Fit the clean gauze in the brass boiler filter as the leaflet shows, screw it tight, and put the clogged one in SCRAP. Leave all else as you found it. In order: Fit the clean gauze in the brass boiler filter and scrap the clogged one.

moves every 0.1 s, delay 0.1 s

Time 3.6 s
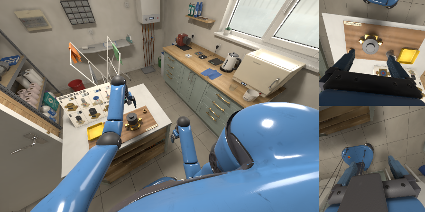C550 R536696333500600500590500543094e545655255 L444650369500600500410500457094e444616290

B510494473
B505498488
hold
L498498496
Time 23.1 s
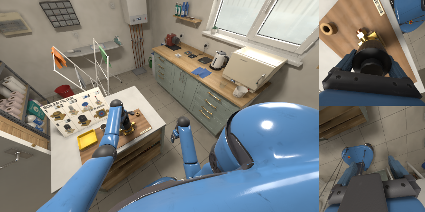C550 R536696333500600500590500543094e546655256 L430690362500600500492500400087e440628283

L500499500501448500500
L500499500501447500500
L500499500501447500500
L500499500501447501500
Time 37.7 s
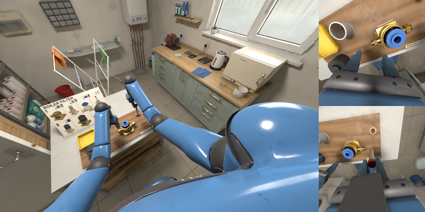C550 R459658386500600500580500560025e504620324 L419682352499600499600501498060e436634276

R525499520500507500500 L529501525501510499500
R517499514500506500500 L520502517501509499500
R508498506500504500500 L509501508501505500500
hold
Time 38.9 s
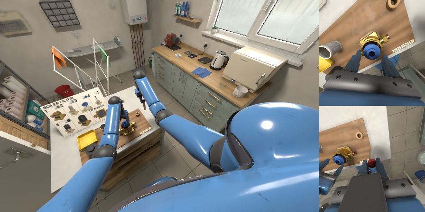C550 R468658394500600500586500551025e507619327 L430682362499600500599501485060e440628282

L500509500
L500513500
L500512500499501499500
L500509500
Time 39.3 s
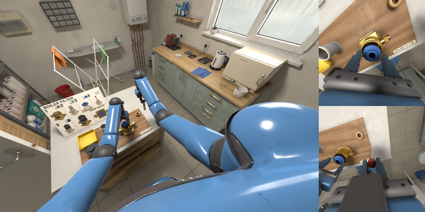C550 R468658394500600500586500551025e508619327 L430686362499600500599501485060e440628283

L500503500500500500500
hold
hold
L501499499501500500466
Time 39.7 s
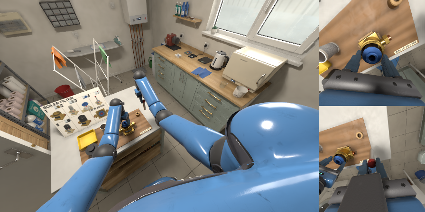C550 R468658394500600500586500551025e508619327 L430688362500600500599500484060e440628283

hold
hold
hold
hold
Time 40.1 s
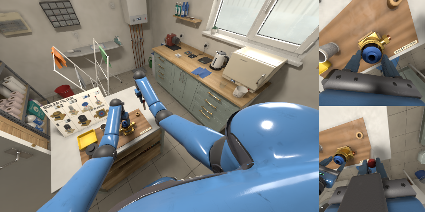C550 R468658394500600500586500551025e507619327 L430688362500600500599500484060e440628283

hold
hold
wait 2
L500500499500500500492
hold
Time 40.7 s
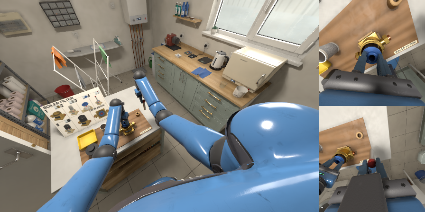C550 R468658394500600500586500551025e507619327 L430688362500600500599500484032e440628282

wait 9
L500494499
L498488497
L488487487500497500500
L477492475500494500500
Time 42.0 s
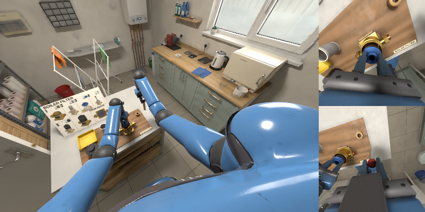C550 R468658394500600500586500551025e508619327 L430686362500600500599500484032e440629282

L470500469500494500500
L468507466499494500500
L468514467499493500500
L470518468500493500500
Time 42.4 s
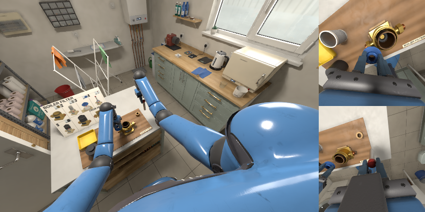C550 R468658394500600500586500551025e508619327 L416686348500600500600500494032e434639269

L473524471500494500500
L476529475499494501500
L483533482500494501500
L490534489500494500500
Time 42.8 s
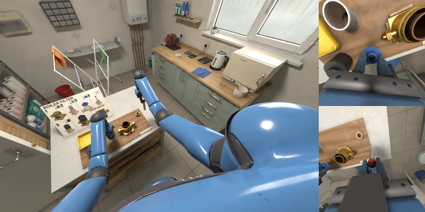C550 R468658394500600500586500551025e508619327 L406696337500600500600500503032e432643261

L495529494
L499522498
L501515500
L501509500
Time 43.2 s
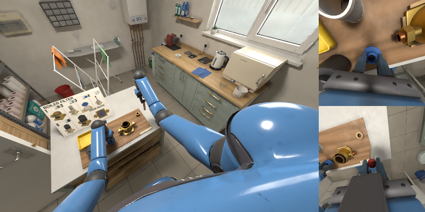C550 R468658394500600500586500551025e508619327 L403709334500600500600500508032e432644259

L500504499
L500501499
hold
hold
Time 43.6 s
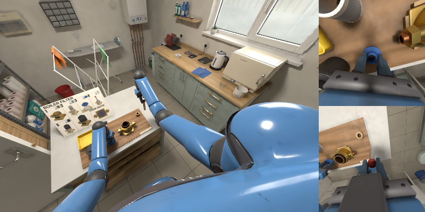C550 R468658394500600500586500551025e507619327 L403712334500600500600500508032e431644259

L500501499500500500528
hold
hold
hold
L500499500
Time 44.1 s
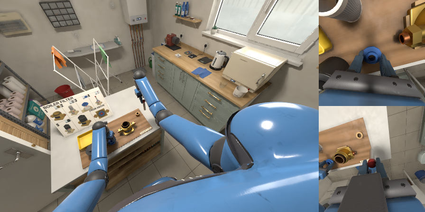C550 R468658394500600500586500551025e508619327 L403712333500600500600500508060e432644259

hold
hold
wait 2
L500490500
L501479501500500500518
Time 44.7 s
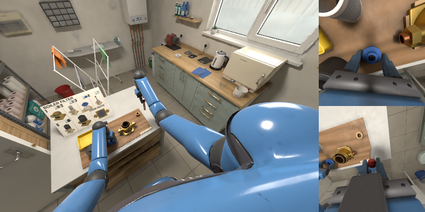C550 R468658394500600500586500551025e507619327 L403711334500600500600500508060e432644259

L506468505500502500500
L512462511500505500500
L520463520500506500500
L527470527500506500500
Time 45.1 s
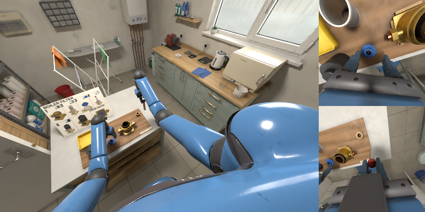C550 R468658394500600500586500551025e508619327 L408695339500600500600500502078e433643263

L532477532500507500500
L533483534499507500500
L533488534500506500500
L531492532500506500500
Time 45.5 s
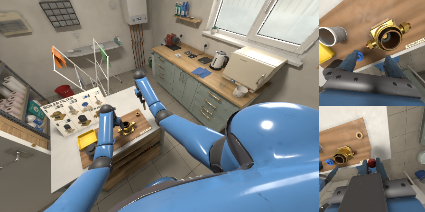C550 R468658394500600500586500551025e507619327 L420688352500600500600500493078e436637272

L524497525500506500500
L517500516501506499500
L509501507501504499500
hold
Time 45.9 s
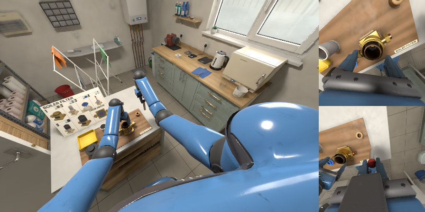C550 R468658394500600500586500551025e507619327 L430687362500600500599500484078e439628282

hold
hold
hold
L500507501
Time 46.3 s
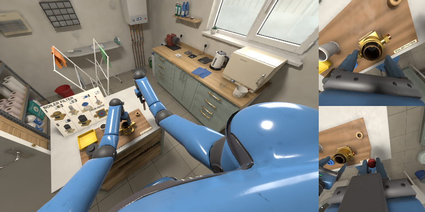C550 R468658394500600500586500551025e508619327 L430687362500600500599500484078e440629282

L500514502
L500514501
L500510500
L500505499
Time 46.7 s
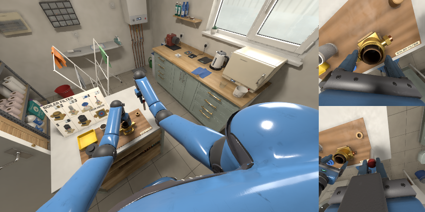C550 R468658394500600500586500551025e507619327 L430692362500600500599500484078e439628283

L500501499
hold
L500499500500500500467
hold
hold
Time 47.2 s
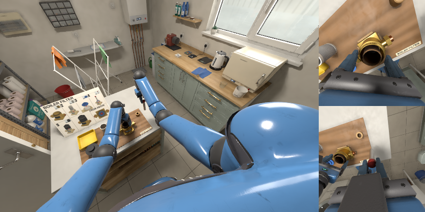C550 R468658394500600500586500551025e507619327 L430693362500600500599500484078e439628283

hold
hold
hold
hold
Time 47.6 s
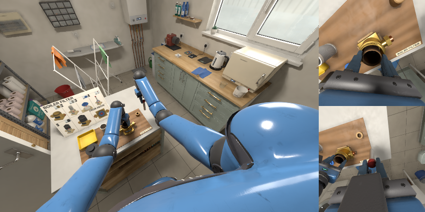C550 R468658394500600500586500551025e508619327 L430693362500600500599500484054e439627283

hold
hold
L500500499500500500490
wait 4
L500493500
L500486500
L500477500
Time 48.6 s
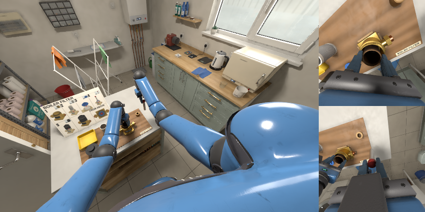C550 R468658394500600500586500551025e508619327 L430691362500600500599500484053e439628283

L501470499
L501464499
L498464498
L483471494500496500500
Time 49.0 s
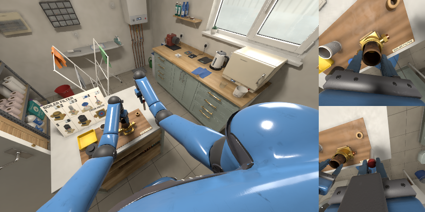C550 R468658394500600500586500551025e508619327 L430680362500600500599500484053e440628283

L467481489500492500500
L458491486499491500500
L454496485499491500500
L453499485500491500500
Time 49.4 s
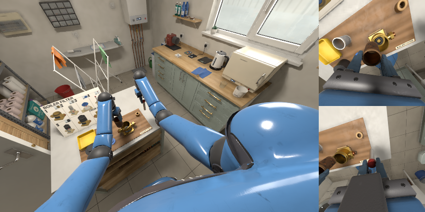C550 R468658394500600500586500551025e507619327 L418671358500600500600500494053e434628281

L453500484500492501500
L454501484500492501500
L454502484500491500500
L453504485500491500500
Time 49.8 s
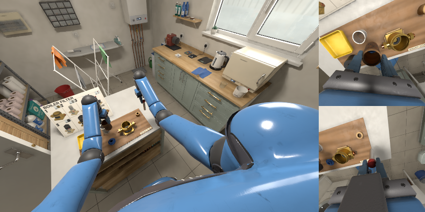C550 R468658394500600500586500551025e508619327 L397671351500600500600500507053e425629278

L453505485500491501500
L454507485500491501500
L454508485500491500500
L455511485500491500500
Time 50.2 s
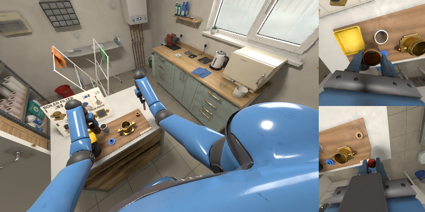C550 R468658394500600500586500551025e508619327 L377674345500600500598500521053e415627275

L457515485500491501500
L463521488501492501500
L471526490501492500500
L484527495
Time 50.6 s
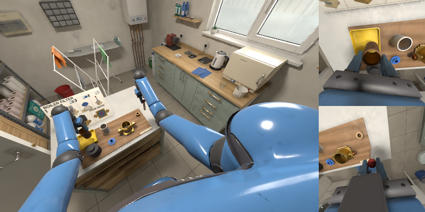C550 R468658394500600500586500551025e508619327 L356683338500600500594500535053e404621274

L495525498500498501500
L501521500
L502516501
L501511500
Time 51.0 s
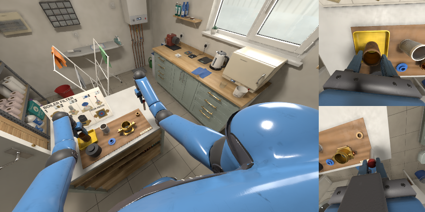C550 R468658394500600500586500551025e508619327 L354693337500600500593500538053e402618275

L500507500
hold
hold
L501500499
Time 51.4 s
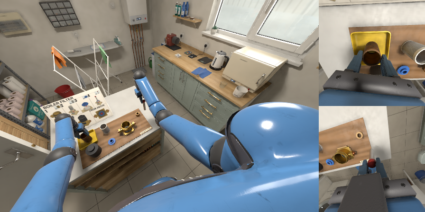C550 R468658394500600500586500551025e507619327 L354696337500600500593500538053e402617276

hold
hold
L501500499500500500525
hold
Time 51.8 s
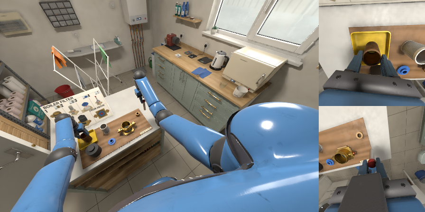C550 R468658394500600500586500551025e507619327 L354696337500600500593500538053e402618276

hold
hold
hold
hold
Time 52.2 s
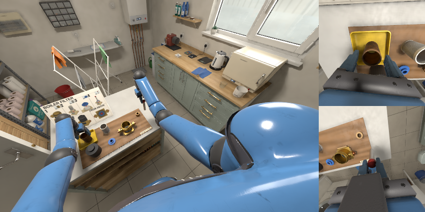C550 R468658394500600500586500551025e508619327 L354696337500600500593500538078e402618276

hold
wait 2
L500491500
L502482502500501500500
L516480510500504500500
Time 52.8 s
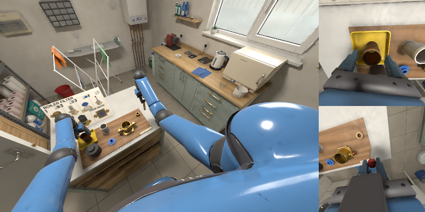C550 R468658394500600500586500551025e508619327 L354693337500600500593500538078e403619275

L531483520501506500500
L541490527501508500500
L544495530501508500500
L544500530501508500500
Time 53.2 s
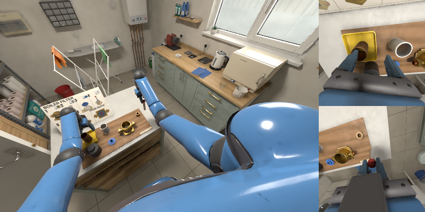C550 R468658394500600500586500551025e508619327 L365688345500600501595500530078e409621278

L540504528501508500500
L531507521501508500500
L520507513501507500500
L510504506501504500500
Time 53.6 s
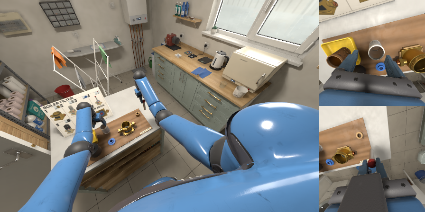C550 R468658394500600500586500551025e507619327 L382689357499600502598500518078e416619284

L503501501501502500500
hold
hold
L499506498
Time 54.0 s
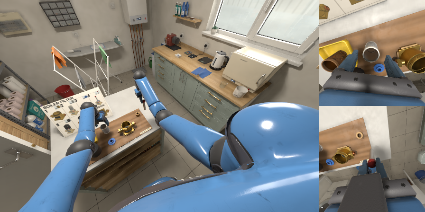C550 R468658394500600500586500551025e508619327 L385691359499600503599500514078e417618285

L499513497500499500500
L499514498
L499511499
L500506499
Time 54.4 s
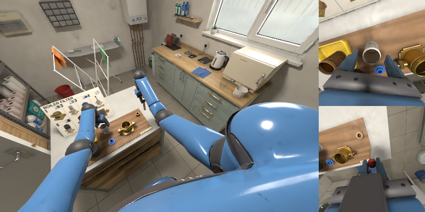C550 R468658394500600500586500551025e508619327 L384695358499600503599500515078e417617285

hold
hold
L500499499500500500468
hold
L500500500
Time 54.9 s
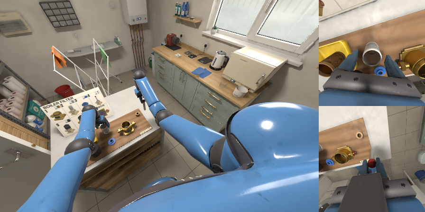C550 R468658394500600500586500551025e507619327 L384697358499600503599500515078e416617286

hold
hold
hold
hold
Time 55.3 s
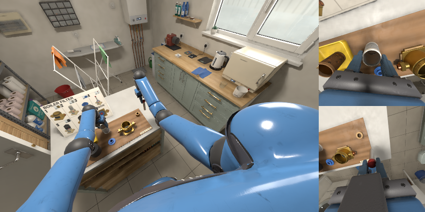C550 R468658394500600500586500551025e508619327 L384697358499600503599500515053e416616286

hold
L500499499500500500490
hold
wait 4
L501489500
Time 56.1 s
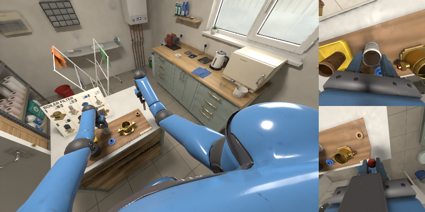C550 R468658394500600500586500551025e508619327 L384697358499600503599500515053e416616286

L502479500
L508470500500503500500
L516465500500506500500
L528467501500507500500
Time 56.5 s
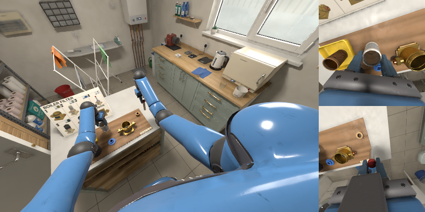C550 R468658394500600500586500551025e508619327 L388685358499600504599500510053e420622283

L538473502500507500500
L543479503499507500500
L545484503499506499500
L547488503500506499500
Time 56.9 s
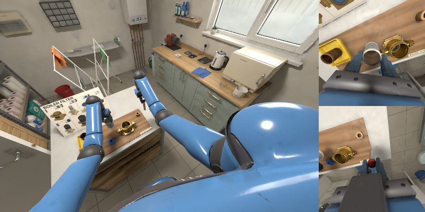C550 R468658394500600500586500551025e507619327 L405675360500600504600500500053e428626282

L547492503500507500500
L544494503500507500500
L540497502500507499500
L531501502500507499500
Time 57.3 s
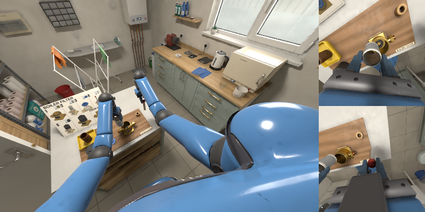C550 R468658394500600500586500551025e508619327 L422672361500600504600500491053e435628282

L521503501500506500500
L510502500
L503500500500501500500
hold
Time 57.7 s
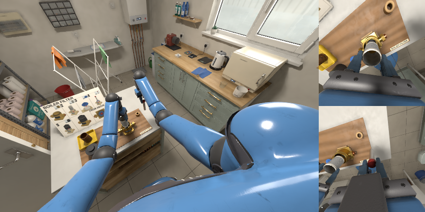C550 R468658394500600500586500551025e507619327 L430673362500600504599500484053e439629281

hold
L500509499
L500519499
L500524499
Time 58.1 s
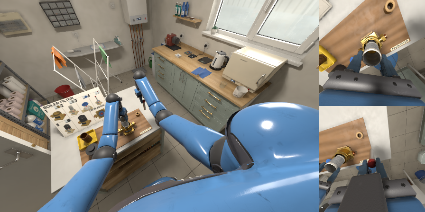C550 R468658394500600500586500551025e508619327 L430676362500600504599500484053e440629282

L500525500
L500525500
L500522499
L500517499
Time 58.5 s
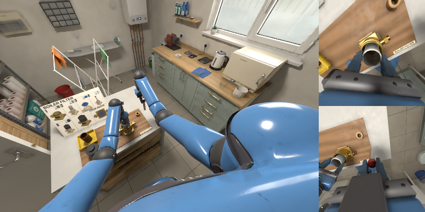C550 R468658394500600500586500551025e508619327 L430687362500600503599500484053e440630281

L500514499
L500510500
L501506500
L501502500
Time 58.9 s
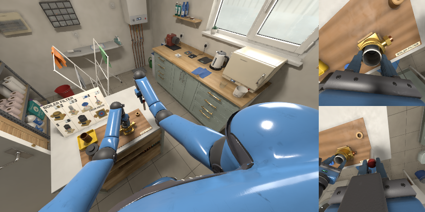C550 R468658394500600500586500551025e507619327 L430693362500600504599500484053e440630280

hold
L500500499
hold
L500500499500500500525
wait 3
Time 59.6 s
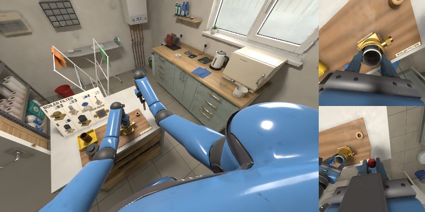C550 R468658394500600500586500551025e507619327 L430693362500600504599501484053e440630280

hold
hold
hold
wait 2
L500491500
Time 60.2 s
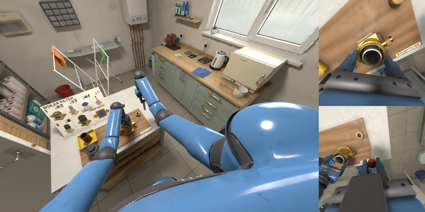C550 R468658394500600500586500551025e507619327 L430694362500600504599500484078e440630280

L498483497500500500482
L487483486499497500500
L475488474499495499500
L468497466499494499500
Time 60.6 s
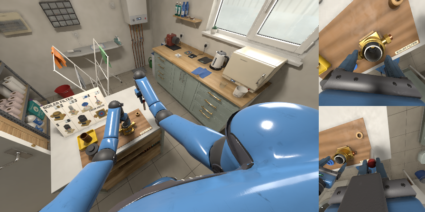C550 R468658394500600500586500551025e507619327 L426688358500600503599500487068e437634275

L465507463499493500500
L465515463499493500500
L468520466498494500500
L473527470498494501500
